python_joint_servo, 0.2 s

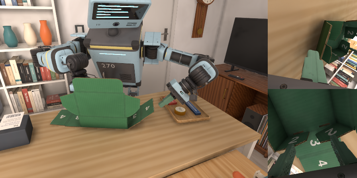R joints 124 18 -84 85 89 -95 -24, 553 -53 84, 1 0 -100, 100 2 1, 68. L joints 96 72 -58 97 123 -72 26, 519 320 99, 12 -72 -68, 8 -68 73, 0. Torso joints 302. Base. Camera 1199 280 494, -89 -12 -43, -14 99 2
right.servo_j([2.165, 0.306, -1.474, 1.481, 1.560, -1.666, -0.417])
right.gripper.move(0.068)
left.servo_j([1.674, 1.254, -1.014, 1.697, 2.149, -1.252, 0.453])
left.gripper.move(0.000)
torso.move(0.302)
base.move(0.000, 0.000, 0.000)

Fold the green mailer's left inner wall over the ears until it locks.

right.servo_j([2.151, 0.299, -1.483, 1.458, 1.560, -1.660, -0.435])
right.gripper.move(0.070)
left.servo_j([1.576, 1.235, -1.052, 1.666, 2.263, -1.124, 0.287])
torso.move(0.301)
